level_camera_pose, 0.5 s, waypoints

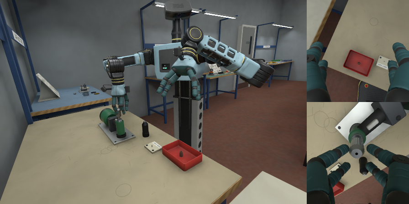R -177 240 724, 0 100 0, 11 0 99, 28, tips 18 -22 131, 19 22 131, -19 22 131, -19 -22 131. L 79 118 506, -32 83 -46, -82 0 57, 112, tips 19 66 131, 19 -66 131, -19 -66 131, -19 66 131. Base. Camera 399, -2 27 96, 100 6 0
R456560431500600500511500599028t500500500i500500500m500500500r500500500 L520529376468583454418500557112t500500500i500500500m500500500r500500500 B500500500

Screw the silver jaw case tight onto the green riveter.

R456560431500600500513500599018t500503500i500493500m500493500r500507500
